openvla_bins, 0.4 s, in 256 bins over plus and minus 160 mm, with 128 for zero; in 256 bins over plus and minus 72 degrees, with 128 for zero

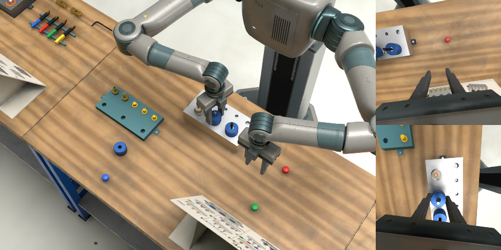R 99 -32 1867, 4 50 87, 77 -57 29, 47. L 226 135 1692, 5 50 86, 78 52 -34, 48. Base. Camera 1701, -4 -50 -86

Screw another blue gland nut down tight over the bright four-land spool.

128 128 129 129 133 137 73 128 128 128 128 128 128 96 128 128 128
